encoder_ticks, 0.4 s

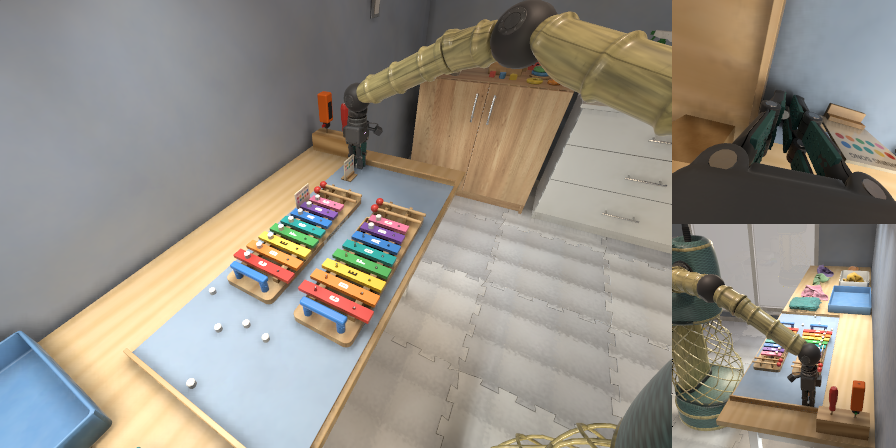R joints 105 31 26 49 -38 -62 -11, 951 -530 30, -1 0 -100, -13 99 0, 9. Torso joints 593. Base. Camera 371 293 581, 50 -58 -64, -78 -62 -5
3237,2401,2341,2603,1617,1341,1921,9,593,0,0,2048

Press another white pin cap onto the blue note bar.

3272,2404,2331,2621,1617,1326,1926,0,593,0,0,2048
